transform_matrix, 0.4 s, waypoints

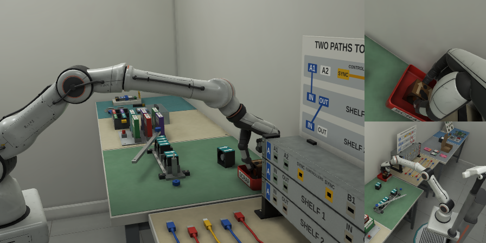R 846 -263 64, 4 0 -100, 98 -20 4, 25, tips 22 34 176, 23 96 178, 9 64 89, -14 61 80, -31 59 72. Base. Camera 120 -1239 530, 41 88 -25, 90 -43 -4
matrix: 0.200 0.979 0.044 0.846 0.980 -0.200 -0.005 -0.263 0.004 0.044 -0.999 0.064; gripper: 0.025; thumb: 0.022 0.034 0.176; index: 0.023 0.096 0.178; middle: 0.009 0.064 0.089; ring: -0.014 0.061 0.080; little: -0.031 0.059 0.072
base: 0.000 0.000 0.000

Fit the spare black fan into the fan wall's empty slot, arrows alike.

matrix: 0.200 0.979 0.045 0.846 0.980 -0.200 -0.005 -0.263 0.004 0.045 -0.999 0.064; gripper: 0.033; thumb: 0.022 0.028 0.176; index: 0.022 0.105 0.178; middle: 0.008 0.062 0.103; ring: -0.014 0.058 0.087; little: -0.030 0.057 0.080
